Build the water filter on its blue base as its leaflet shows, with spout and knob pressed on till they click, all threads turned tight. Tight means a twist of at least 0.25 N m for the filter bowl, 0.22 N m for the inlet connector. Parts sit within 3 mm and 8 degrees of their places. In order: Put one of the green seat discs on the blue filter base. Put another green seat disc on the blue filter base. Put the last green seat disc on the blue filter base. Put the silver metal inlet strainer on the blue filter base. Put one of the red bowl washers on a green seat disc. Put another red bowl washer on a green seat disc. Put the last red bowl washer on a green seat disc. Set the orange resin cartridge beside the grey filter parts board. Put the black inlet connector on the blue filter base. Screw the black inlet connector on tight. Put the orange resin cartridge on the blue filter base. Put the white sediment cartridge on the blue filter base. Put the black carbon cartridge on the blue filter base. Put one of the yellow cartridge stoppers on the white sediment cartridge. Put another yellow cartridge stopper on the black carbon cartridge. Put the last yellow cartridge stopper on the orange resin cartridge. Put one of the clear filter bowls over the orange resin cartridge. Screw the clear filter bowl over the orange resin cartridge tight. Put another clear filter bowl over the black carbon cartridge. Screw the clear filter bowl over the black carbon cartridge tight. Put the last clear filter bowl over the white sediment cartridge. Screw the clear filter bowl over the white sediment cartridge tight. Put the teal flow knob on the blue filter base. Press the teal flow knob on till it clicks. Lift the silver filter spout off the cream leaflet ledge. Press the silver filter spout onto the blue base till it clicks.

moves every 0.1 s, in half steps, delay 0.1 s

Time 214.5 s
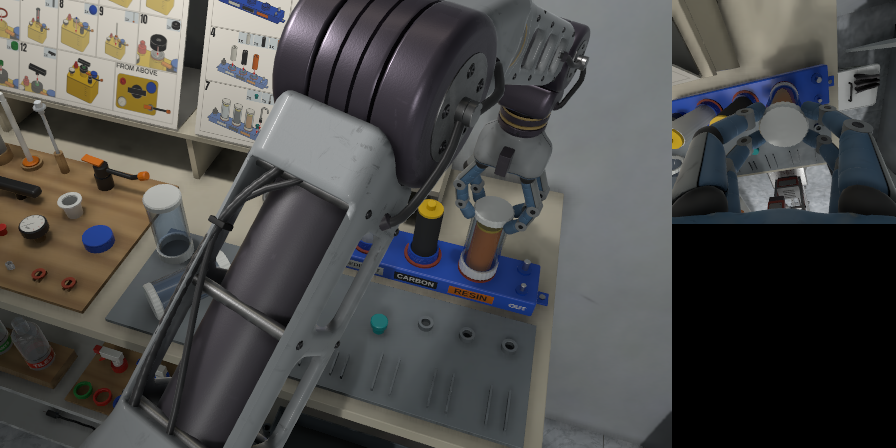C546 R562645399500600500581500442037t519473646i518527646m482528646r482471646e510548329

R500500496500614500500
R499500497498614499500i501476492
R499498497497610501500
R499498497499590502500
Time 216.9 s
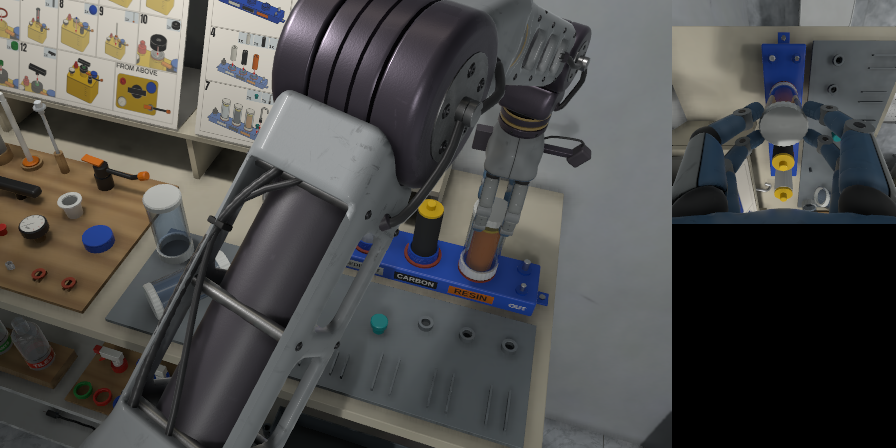C546 R562645399500600500475500403043t519470646i518529646m482531647r482468646e510548328

R500500500500420500500m500505500r500495500
R500500500500396500500t500498500m500502500r500499500
R500500500502386501500i500501500
R500502500502384501500
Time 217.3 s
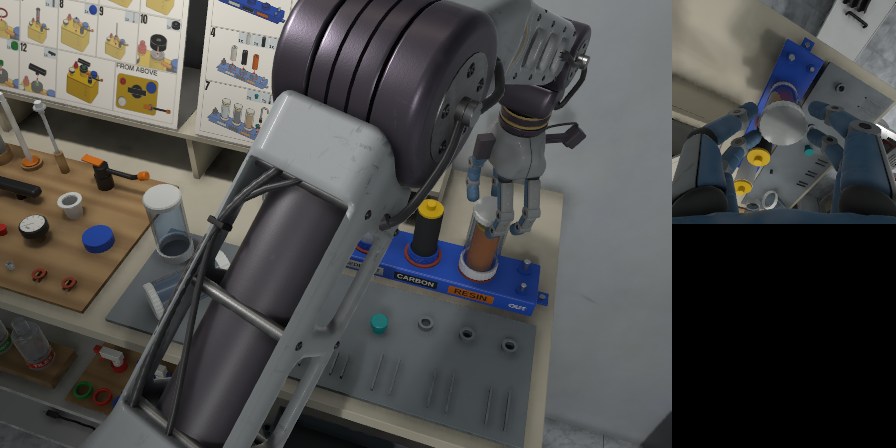C546 R562645399500600500529500404055t519464647i518535646m482536647r482463646e510548329

R501500498502384501500
R500500500500384500500
R500500500500384500500
R500500500502384501500
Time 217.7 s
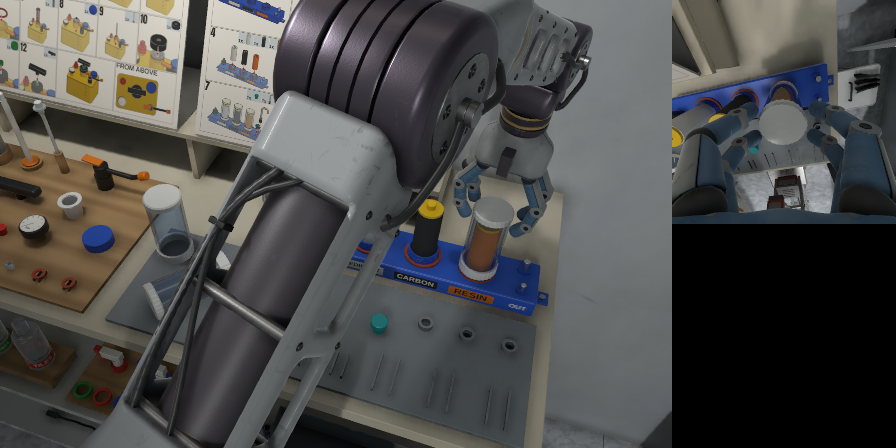C546 R562645399499600500592500461055t519464646i518536646m482536647r482464647e510548329

R500500500502386501500
R500500500502386501500
R500500500502384501500
R500500500502384501500
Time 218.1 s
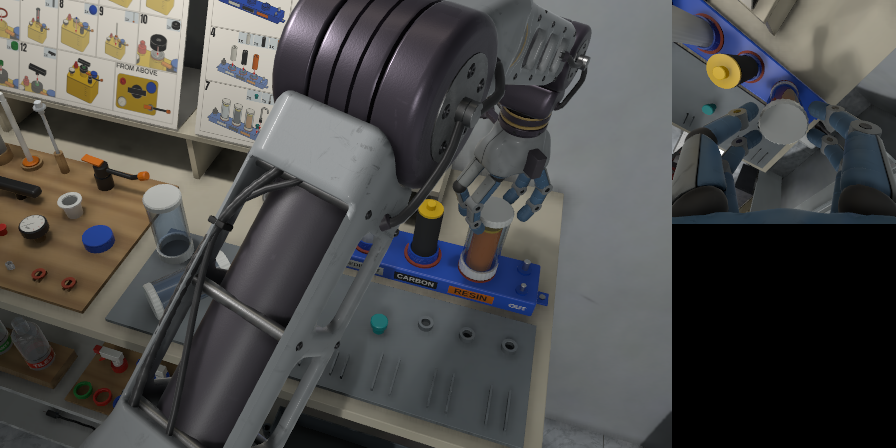C546 R562645399499600500589501546055t519464646i518536646m482536647r482464647e510548329

R500500500503384499500
R500500500503384499500
R500500500500384500500
R500500500500384500500
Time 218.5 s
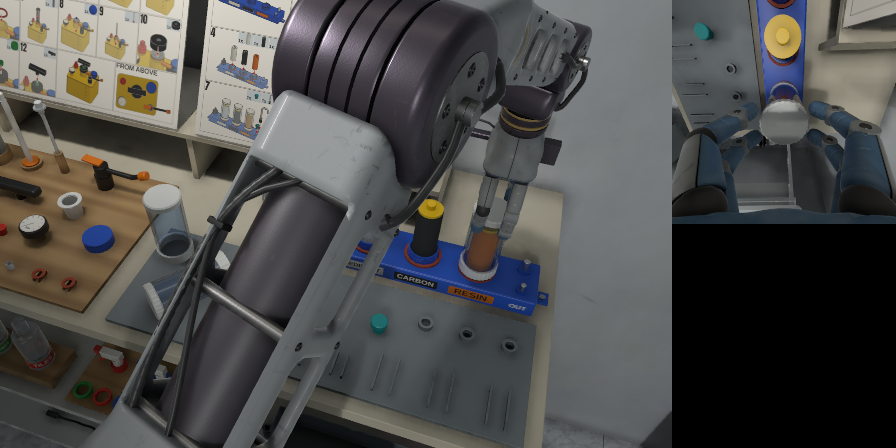C546 R562645399499600500521500598055t519464646i518536646m482536647r482464647e510548328

R500500500500384500500
R500500500502384501500
R500500500502384501500
R501500498501386498500
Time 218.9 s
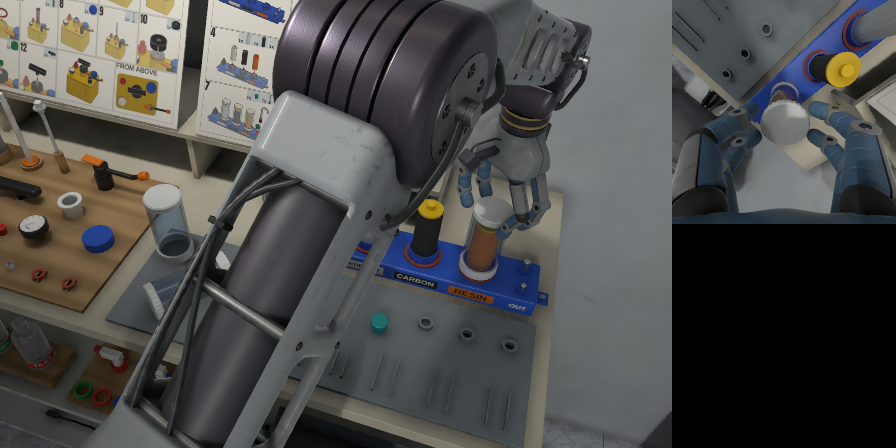C546 R562645399499600500438499578055t519464646i518536646m482536647r482464647e510548329

R500500500501386498500
R499500502502388501500
R500500500502408501500
R500500500500434500500
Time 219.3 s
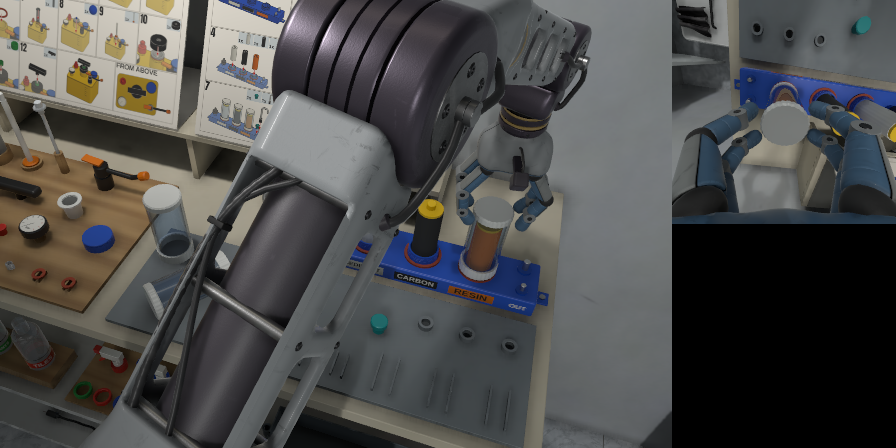C546 R562645399499600500400499495055t519464646i518536646m482536647r482464647e510548328

R500500500500464500500
R500500500
hold
hold
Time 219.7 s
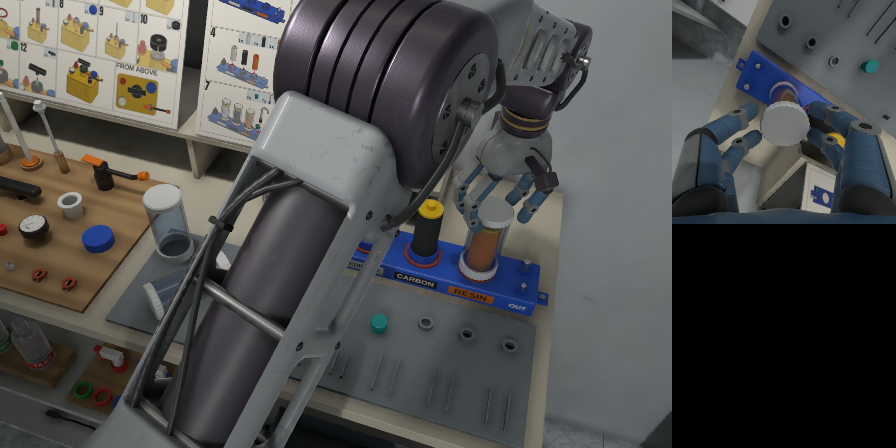C546 R562645399499600500404499472055t519464646i518536646m482536647r482464647e510548328

hold
hold
R500502500
hold
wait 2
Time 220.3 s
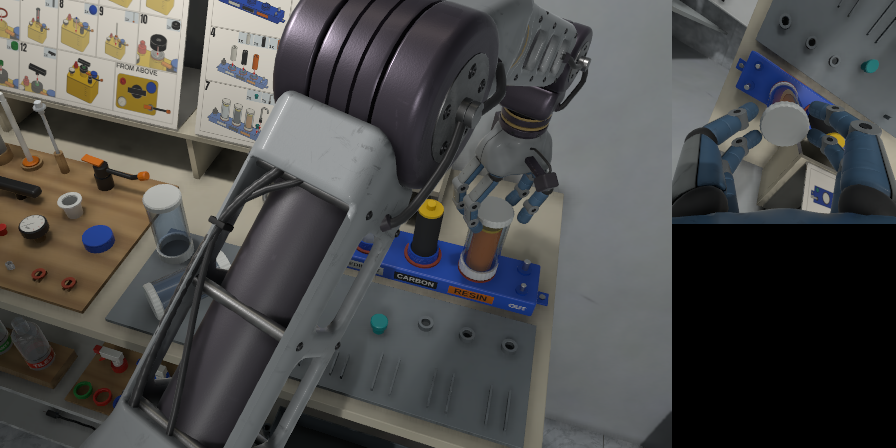C546 R562645399499600500404499473055t519464646i518535646m482536647r482464647e510548329

Rt500503500i500497500m500496500r500503500
R500500500500502500500t500505500i500495500m500495500r500505500
R500500500500506500500m500495500r500505500
R500500500500510500500t500504500i500495500m500495500r500505500
R500500500498524499500t500504500i500495500m500495500r500505500
R500500500498542499500t500504500i500495500m500499500r500505500
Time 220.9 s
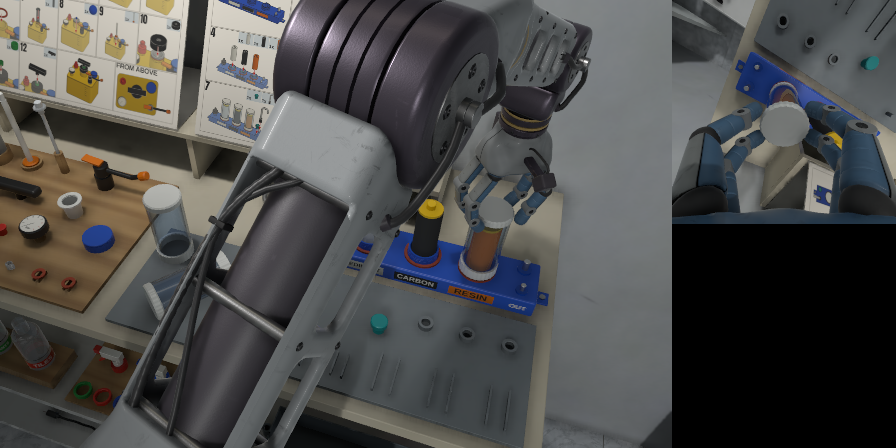C546 R562645399499600500402499479044t519470646i518530646m482531647r482470647e510548329

R500500500500566500500t500504500i500501500r500499500
R500500500500586500500i500495499m500494499r500505499
R500500500500594500500t500509498i500484496m500482496r500516496
R500502500498594499500t500515495i500474491m500473491r500526491
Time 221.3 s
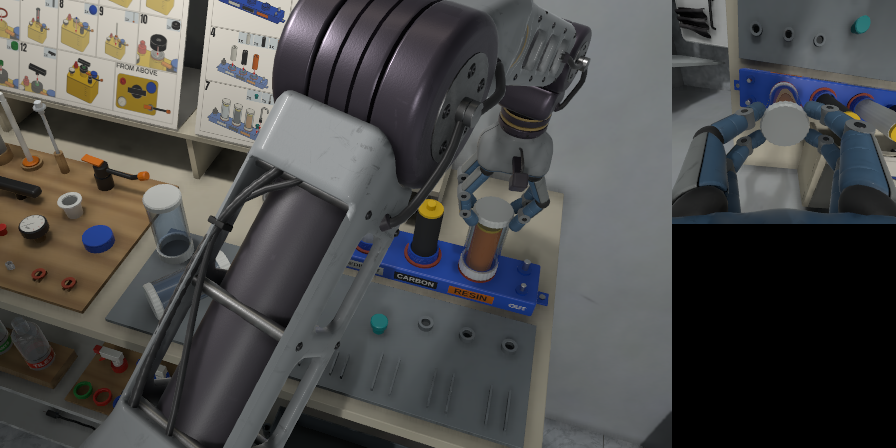C546 R562645399499600500403499524041t519473647i518530647m482531647r482470647e510548329

R502500501498594499500t499518494i500472490m500471490r500527490
R502500501500596500500
R503500499500596500500m500473491r500526491
R503500499500592500500i500474491
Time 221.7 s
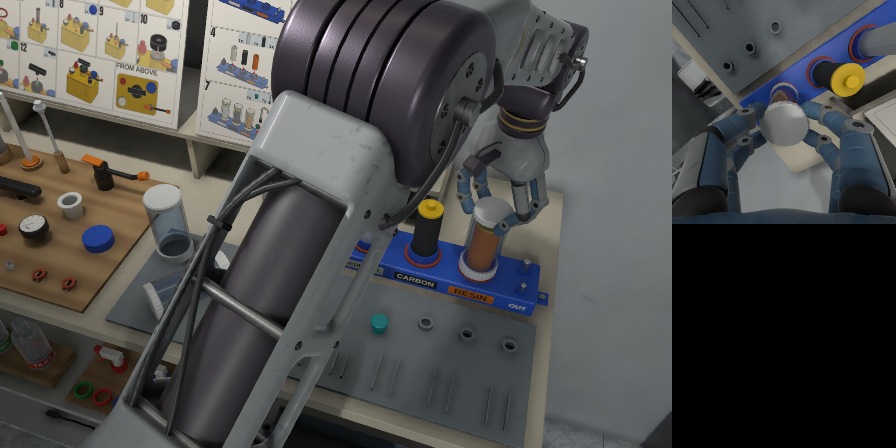C546 R561645399500600500443500582037t519474646i518527646m482528646r482473646e510548329

R503500499500570500500
R503500499500548500500
R503500499500538500500
R503500499498538499500
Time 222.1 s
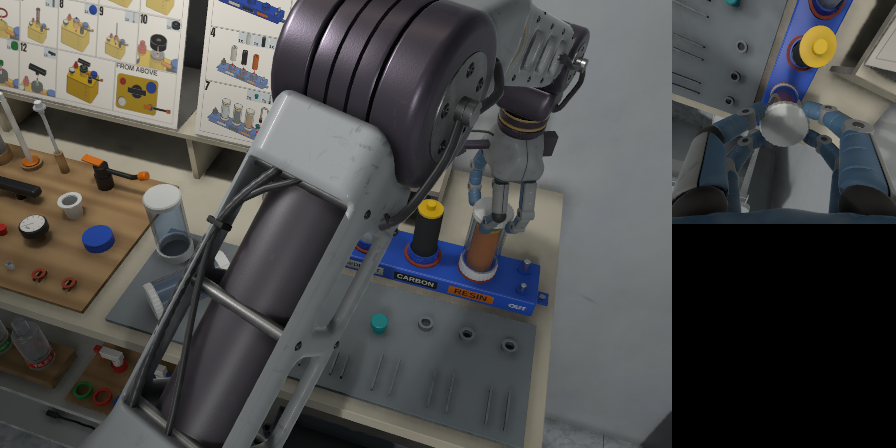C546 R561646399499600500493500600037t519474646i518527646m482529646r482473646e510548329

R503500499498538499500
R503500499500536500500
R503500499500536500500
R504500498500536500500
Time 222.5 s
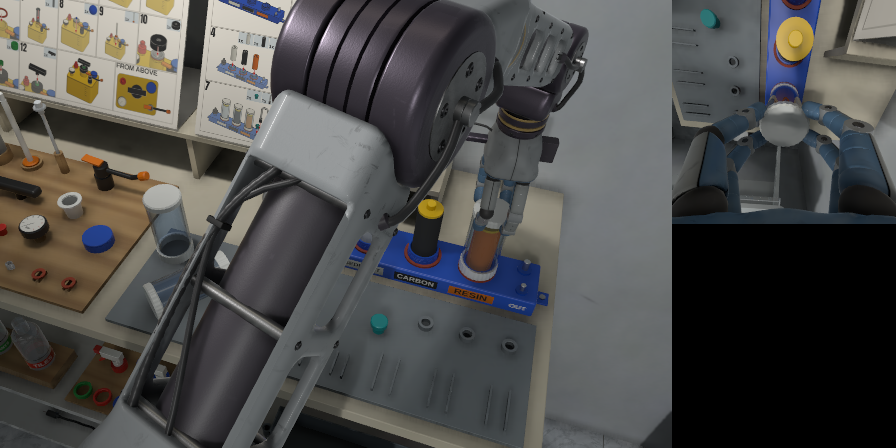C546 R561646399499600500525500597037t519474646i518527646m482528646r482473646e510548329

R504500498500536500500
R504500498497536501500
R504500498497536501500
R504500498500536500500
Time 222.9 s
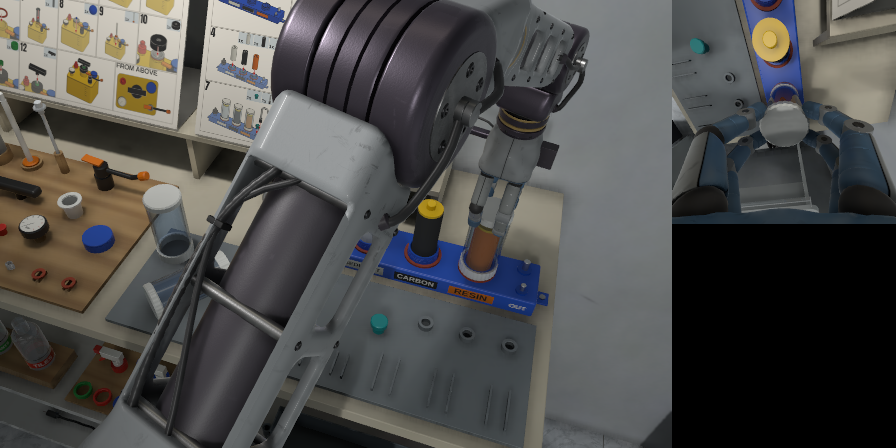C546 R561646399499600500547500588037t519474646i518527646m482528646r482473646e510548329

R504500498500536500500
R504500498498536499500
R504500498498528499500
R500500500500488500500
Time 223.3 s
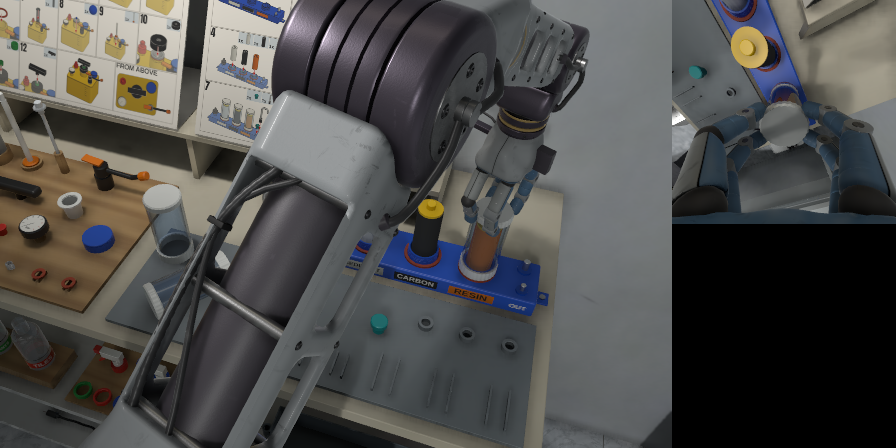C546 R561646399500600500570500571037t519473646i518527646m482529646r482473646e510548329

hold
hold
hold
hold
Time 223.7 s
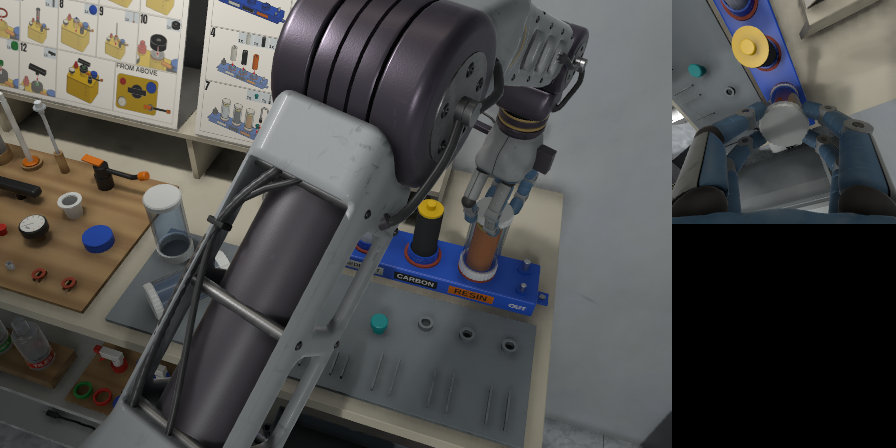C546 R561646399500600500565500576037t519474646i518527646m482528646r482472646e510548329

Rt500510497i500485496m500485496r500515496
Rt500501500i500498500m500498500r500502500
Rt500499500i500501500m500501500r500499500
hold
Rt500499500
Ri500501500m500501500r500500499
Rt499496500i500504500m500504500r500496500
Rt499490500i500509500m500509500r500492500
Rt499489500i500510500m500510500r500491500
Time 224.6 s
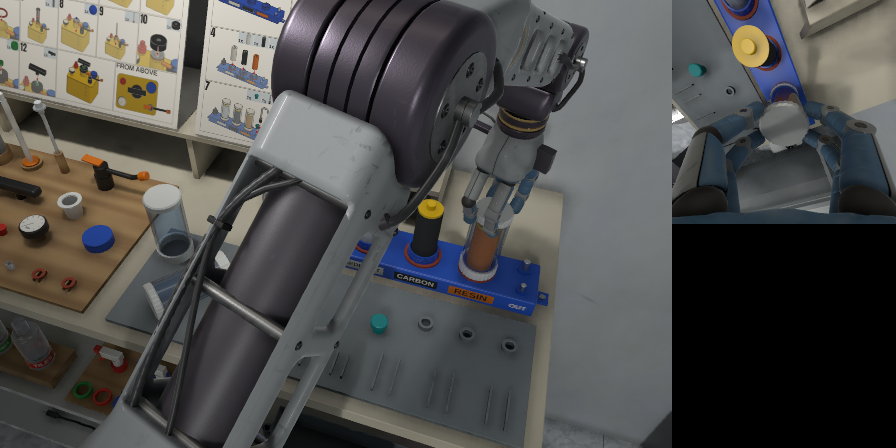C546 R561646399500600500565500576046t519469647i518531646m482532646r482468646e510548329

Rt500494500i500506500m500506500r500495500
Rt500498500m500502500
hold
Rm500499500
hold
R500498500
hold
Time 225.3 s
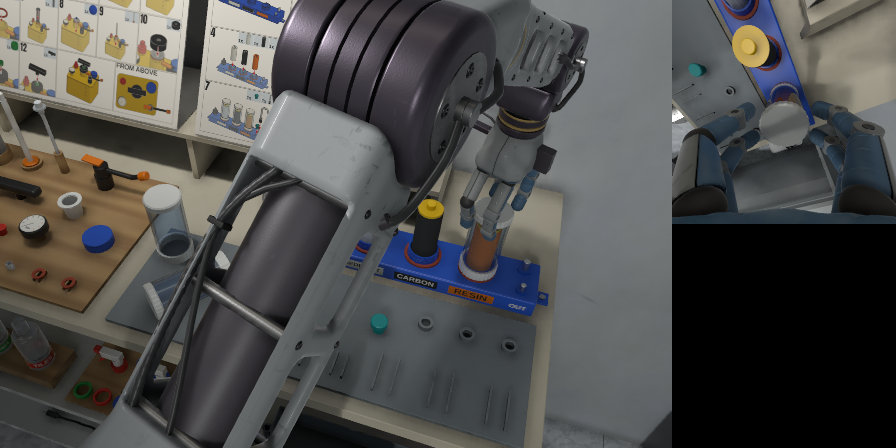C546 R561646399499600500565500576061t519461647i518539646m482539647r482462646e510548329

hold
hold
R500490500
R497472501
R477462503502496501500
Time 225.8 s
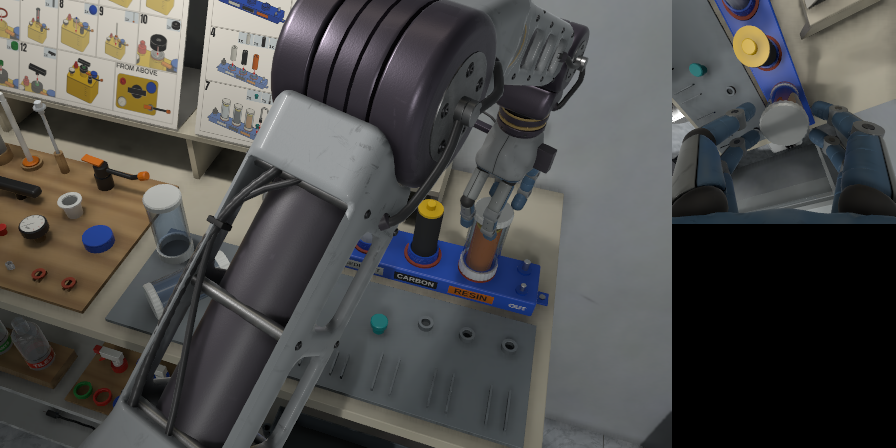C546 R561645399499600500565500576061t519461647i518539646m482539647r482462646e509548329

R439462505500486500500
R407470506500476500500
R392482509500468500500
R389494509500462500500
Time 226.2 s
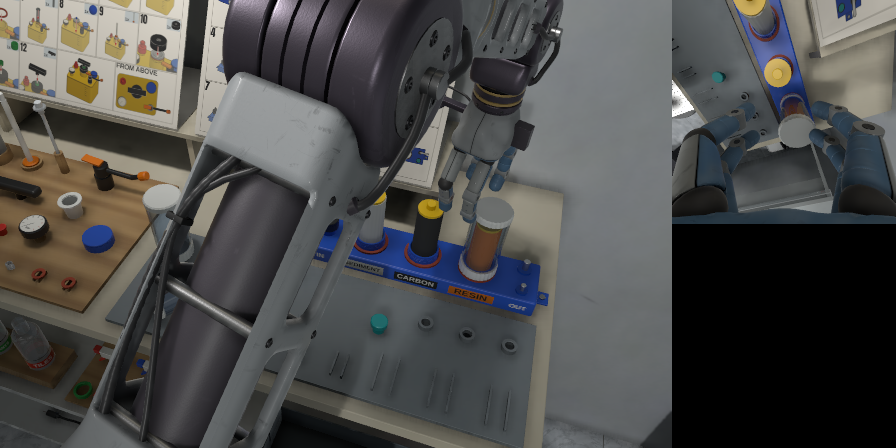C546 R546636401499600501554500584061t519461647i518539646m482539647r482462646e499539325

R389500509500458500500
R392504509499456502500
R393506510499454502500
R395508511500452500500
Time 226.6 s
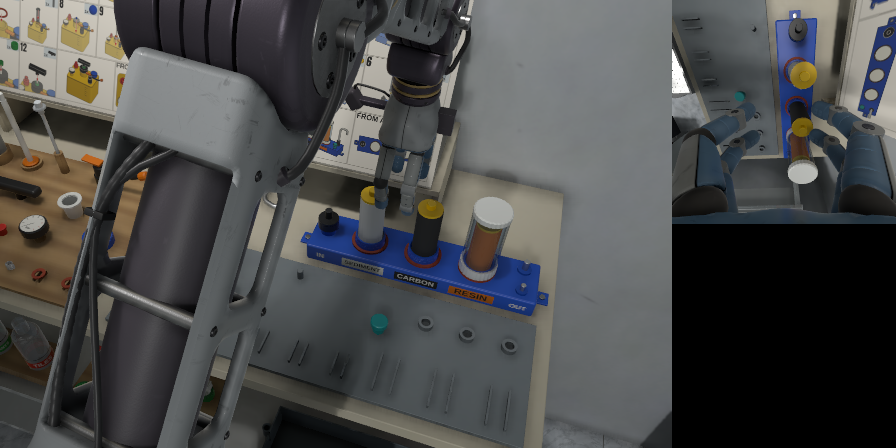C546 R525636403500600500529500596061t519461647i518539646m482539647r482462646e490535325

R395508511500452500500
R396510509502450501500
R396512509501450503500
R396510509499452502500
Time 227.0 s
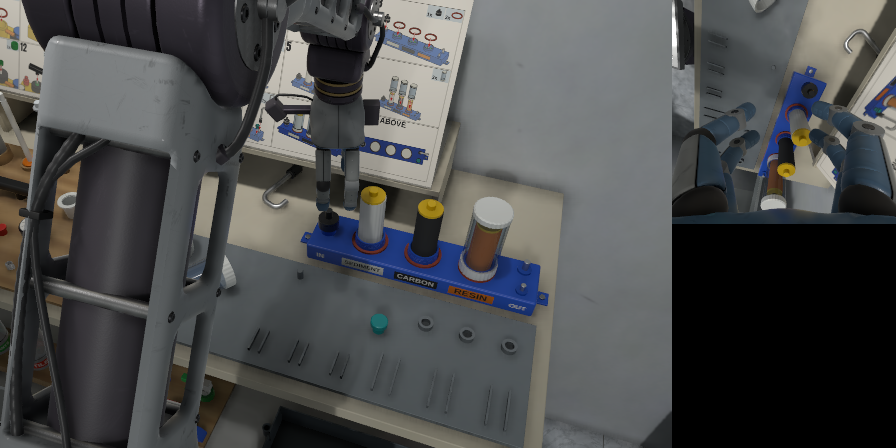C546 R502638406500600500492500600061t519461647i518539646m482539647r482462646e479532325

R398510510500452500500
R396510509500452500500
R393512510500452500500
R392512509502456501500
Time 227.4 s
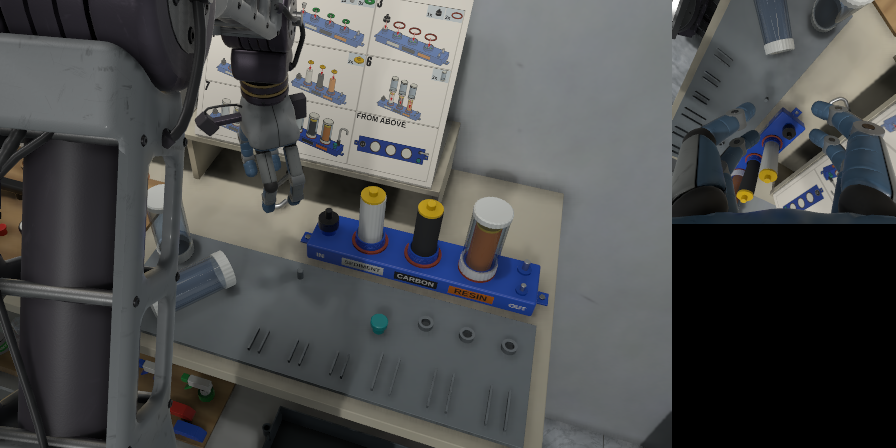C546 R479641408500600500456500590061t519461647i518539646m482539647r482462646e469532326

R389512509501458503500
R389512509499462502500
R392512509500468500500
R407510506502476501500
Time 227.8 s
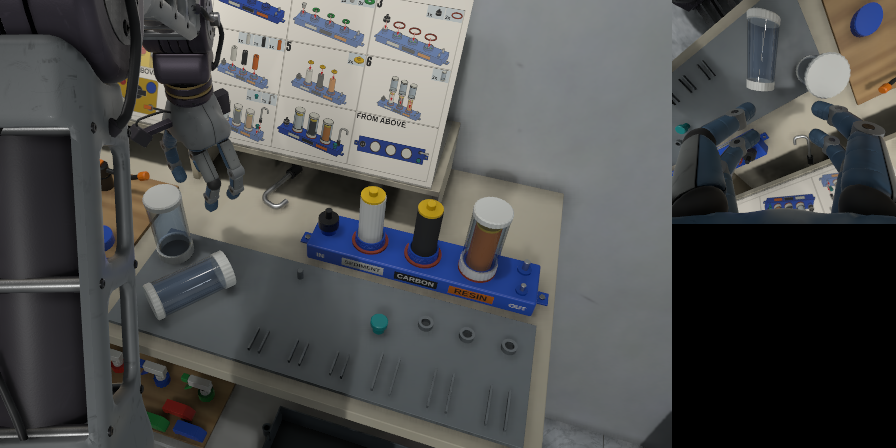C546 R455644411500600500430500571061t519461647i518539646m482539647r482462646e459534329

R433512506502486501500
R463512503
R485506502
R497500501499500502500
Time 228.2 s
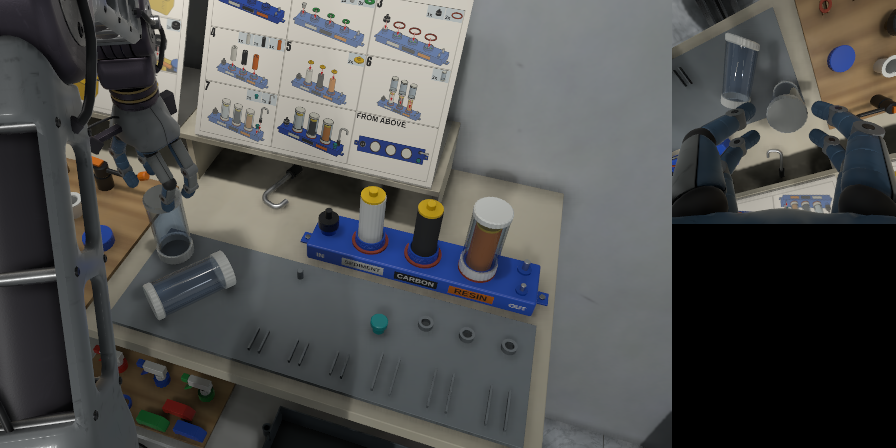C546 R439646412500600501422500562061t519461647i518539646m482539647r482462646e452536331

hold
hold
R501512503
R502526504501500498500
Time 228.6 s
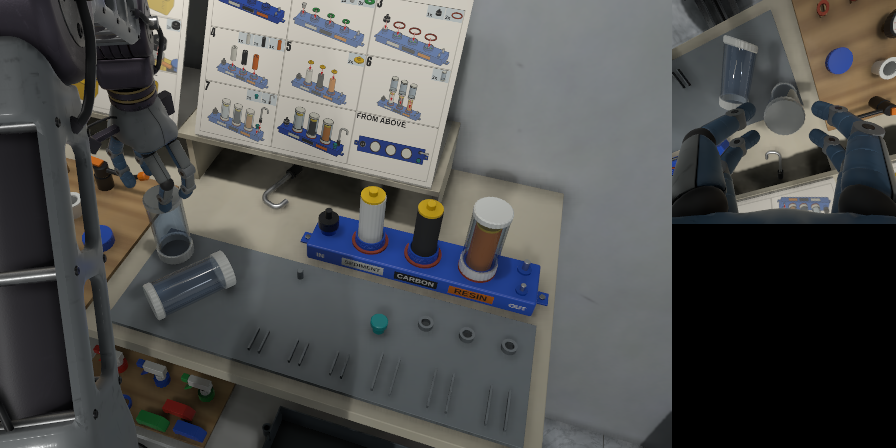C546 R439646412500600500421500562061t519461647i518539646m482539647r482462646e452537332

R502532504
R502528501
R500516500
hold
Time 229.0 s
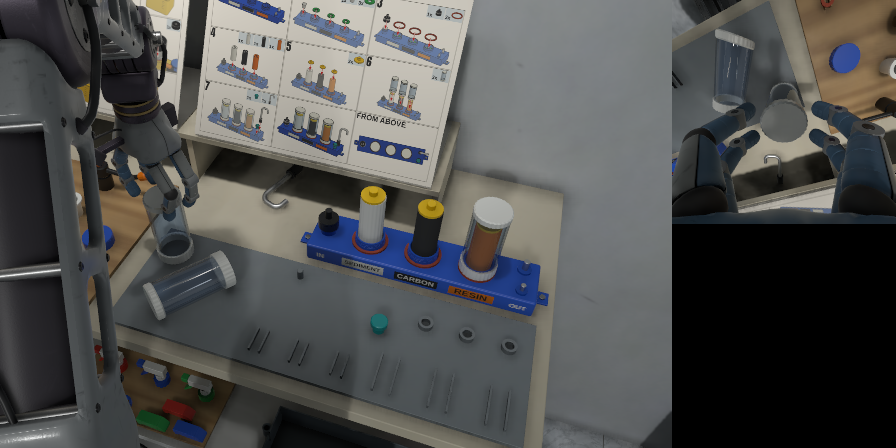C546 R439652413500600500421500562061t519461647i518539646m482539647r482462646e451539334

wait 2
Rt500503500i500497500m500497500r500503500
Rt500505500i500495500m500495500r500505500
Rt500505500m500495500
Rt500505500i500495500m500495500r500505500
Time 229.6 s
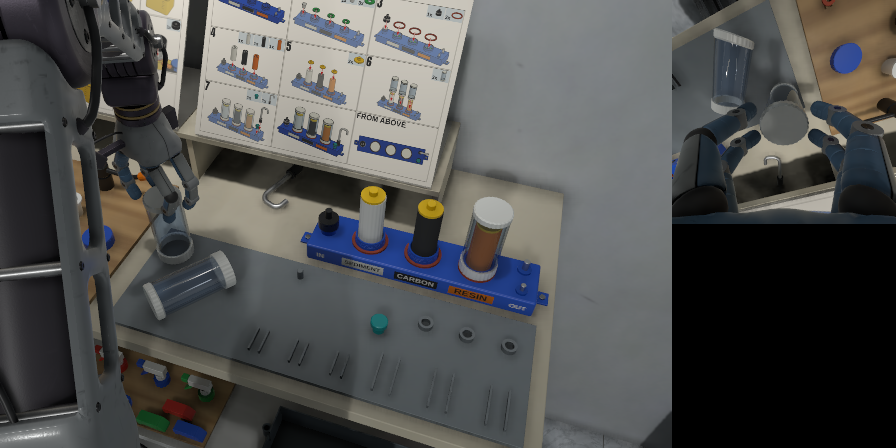C546 R439652413500600500421500562057t519464647i518537646m482536647r482464646e451539334

Rt500505500i500495500m500495500r500505500
Rt500505500i500495500m500495500r500505500
Rt500505500i500495500m500495500r500505500
Rt500505500i500495500m500499500r500505500
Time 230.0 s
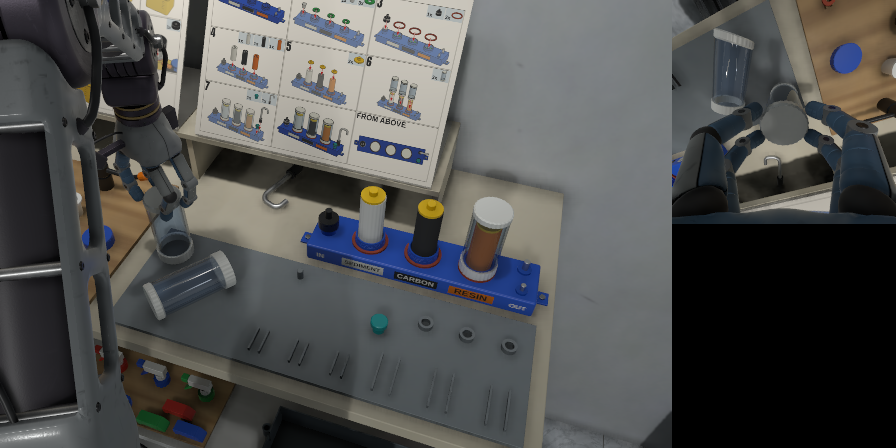C546 R439652413500600500421500562045t519470647i518531646m482531647r482469646e451539334

Rt499500500i500495500r500499500
Rt500506498i500491498m500489498r500509498
R500502500t500513496i500481494m500478494r500520494
Rt500520493i500474490m500472490r500528490
R503490499
R508472498i500476492m500474491
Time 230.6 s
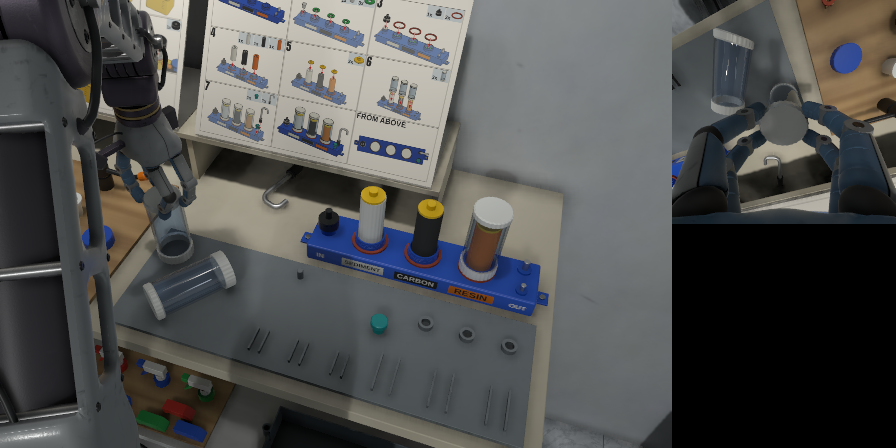C546 R439653413500600500421500562037t519473646i518527646m482528646r482472646e451539334

R527452493500496500500r500526491
R552436487500488500500
R571430483500478500500
R580430481500472500500
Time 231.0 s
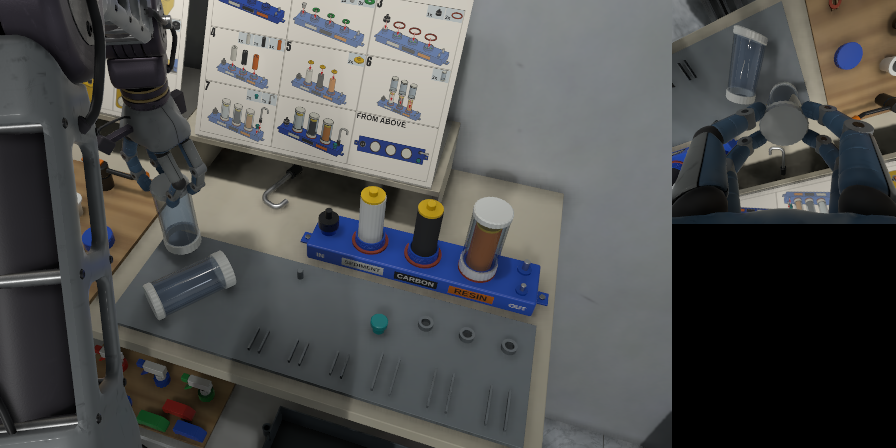C546 R446643411500600501419500559037t519473646i518527646m482528646r482472646e455534329

R584434481498470499500
R584438478498468499500
R582444480500464500500
R583448483500462500500
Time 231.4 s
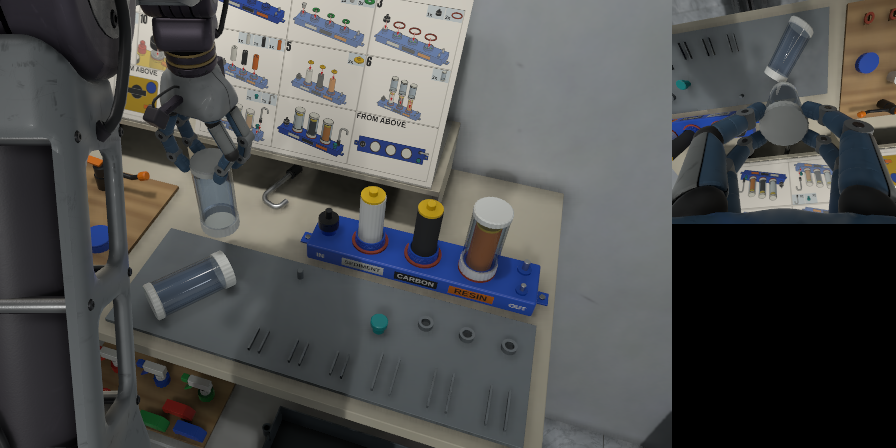C546 R466627406500600500407500535037t519473646i518527646m482528646r482472646e464527318

R586456487498460499500
R585460491498458499500
R584464493498458499500
R586470494501458498500
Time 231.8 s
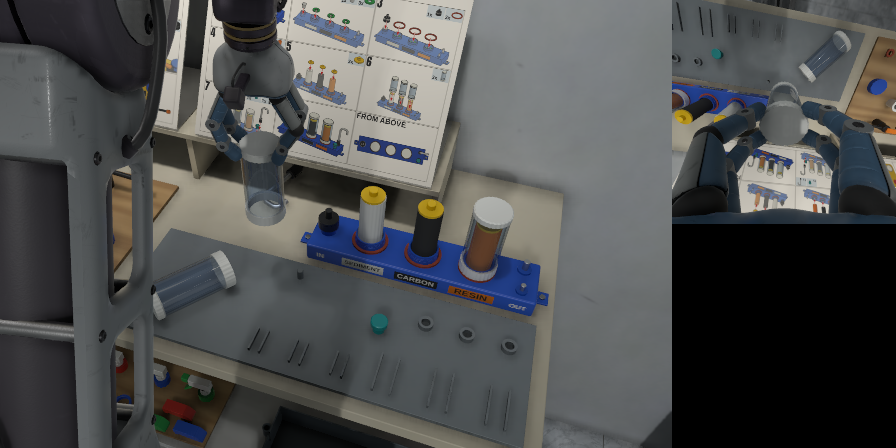C546 R484618403500600500400500505037t519473646i518527646m482528646r482472646e471525314

R588476498501456498500
R589482500500456500500
R590488506500456500500
R593492510498458499500
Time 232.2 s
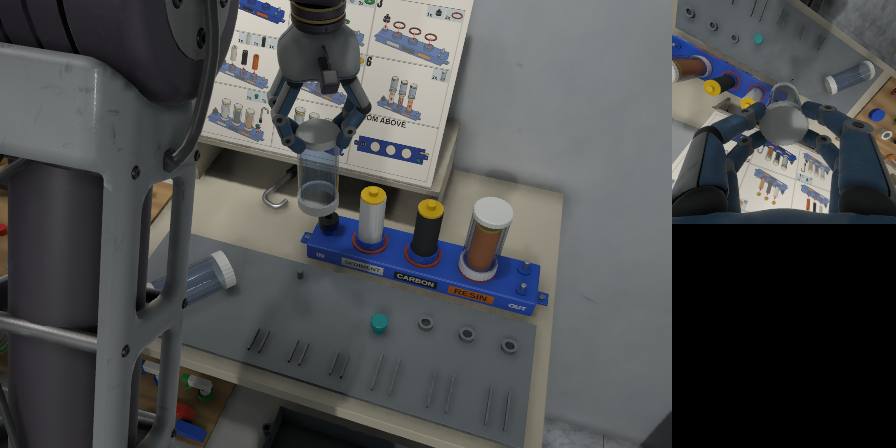C546 R504613402500600500404500472037t519473646i518527646m482528646r482472646e479526315

R594498511499460497500
R596500512501462498500
R598502513500464500500
R598508513500468500500
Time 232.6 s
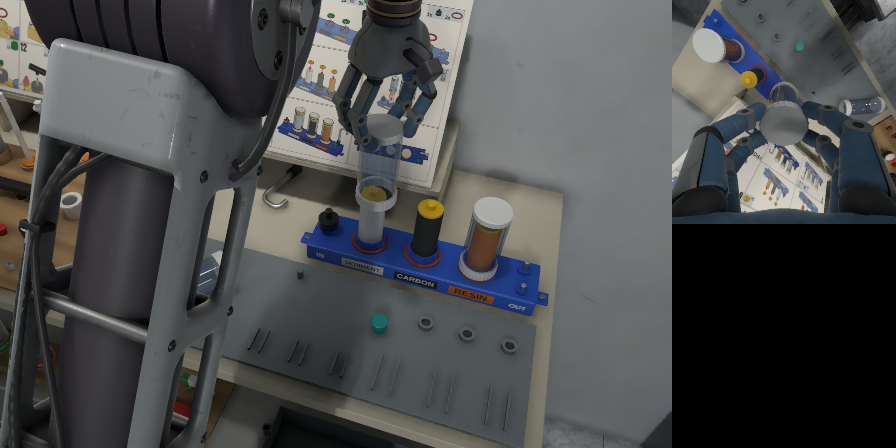C546 R525612404500600500417500445037t519473646i518527646m482528646r482472646e488532321

R581514510501478498500
R554520507501490498500
R529518506500496500500
hold
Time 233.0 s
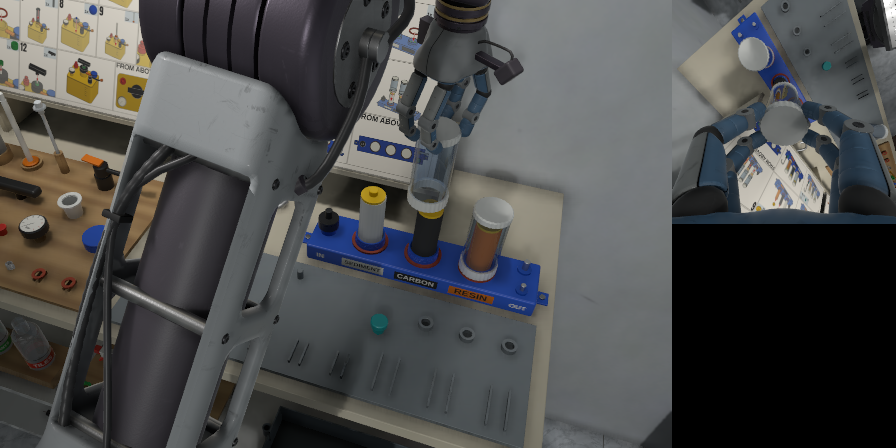C546 R540616406500600500425500434037t519473646i518527646m482528646r482472646e496537325

R500500500501500498500
hold
R500500500
hold
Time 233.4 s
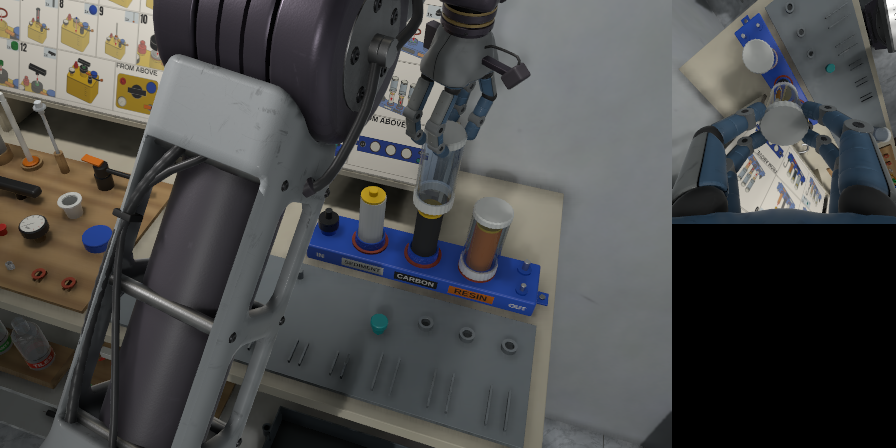C546 R541616406501600500425500433037t519473646i518527646m482528646r482472646e495537325

R502500501
R501502503502500501500
R501506503
R500516500
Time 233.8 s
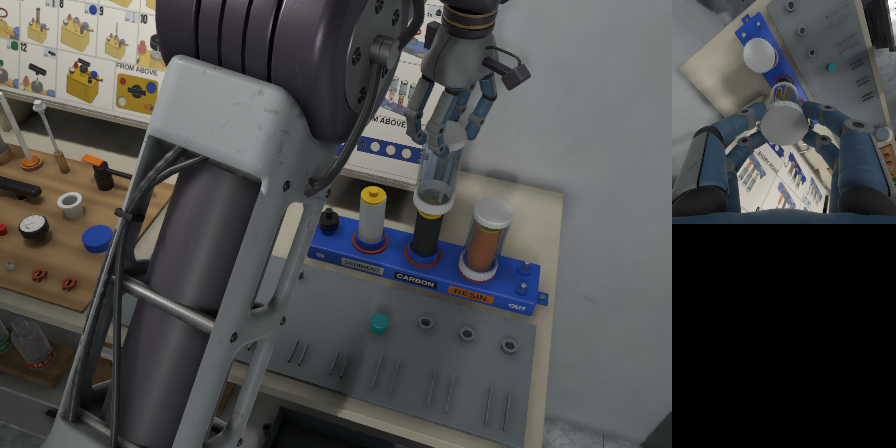C546 R541617406500600501425501434037t519473646i518527646m482528646r482472646e496537325

R501532498
R500548500
R500562500
R500568500
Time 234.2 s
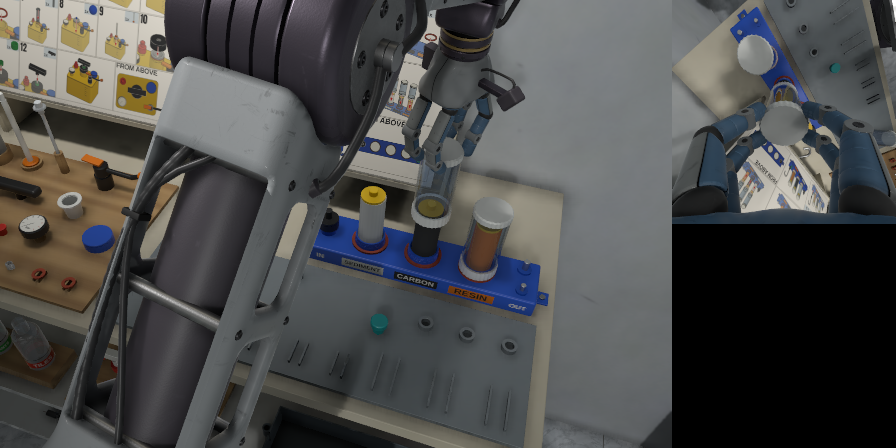C546 R541627406500600501425501433037t519473646i518527646m482528646r482472646e497539326

R500572500
R500566500
R500554500
R500534500
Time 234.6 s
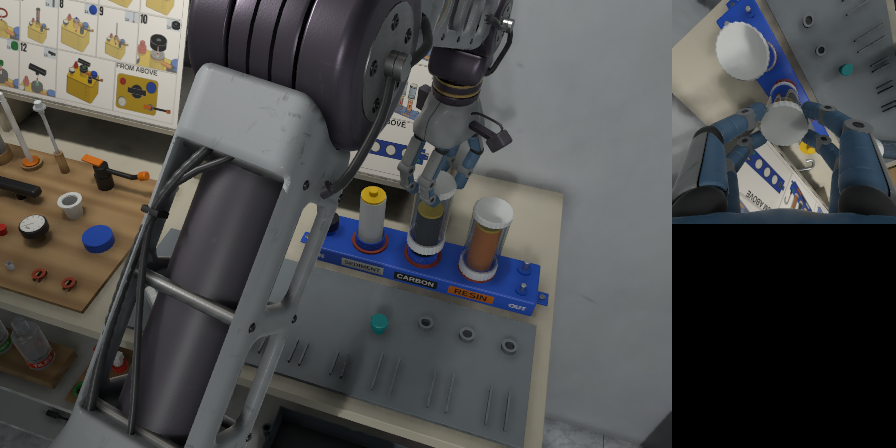C546 R541641406500600501425500433037t519473646i518527646m482528646r482472646e499543330

R500514500
hold
hold
R500502500500524500500
